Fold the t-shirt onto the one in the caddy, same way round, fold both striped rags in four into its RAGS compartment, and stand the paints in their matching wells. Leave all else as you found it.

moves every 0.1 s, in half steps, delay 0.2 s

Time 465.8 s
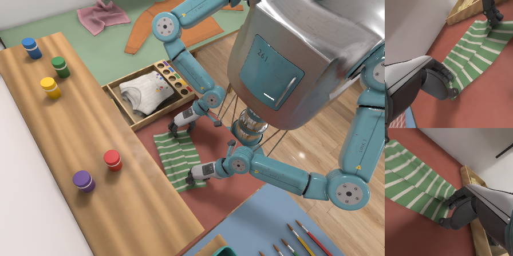C558 R515708375500600500402500479037t515521624i521573625m504572625e496627427 L531709324500600500599500512026t515474624i521432625m504433625e619641297

R500502500500500498500 L500502500
R500504500 L500506500
R500506500 L500508500
R500506500 L500508500
R500506500 L500506500
R500504500 L500508500m500499500
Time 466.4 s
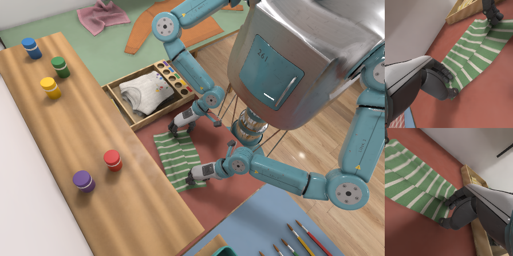C558 R515709375501600500402501479037t515521624i521573625m504572625e496627427 L531710324500600500599500512026t515474624i521432625m504433625e619641298

R500504500
L502508500
Lm500498501
R500502500
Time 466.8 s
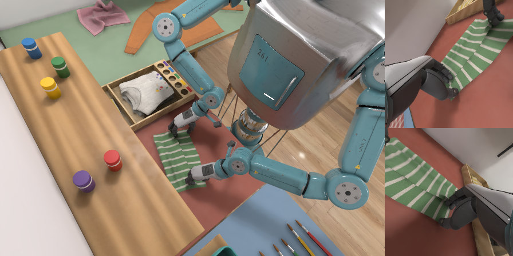C558 R515710375501600500402501479037t515521624i521573625m504572625e496628427 L531710324499600500599501512025t515474624i521434625m504434625e619641298

hold
Rm500501501
Lt500503500i500494500m500494501
L500508500t500510500i500487500m500487501
L496508500t500518500i500480500m500479501
L494508498t500521500i500478500m500476500
Rm500501500 L494508498t500512500i500482499m500480500
L496506498t500502500i500489499m500487500
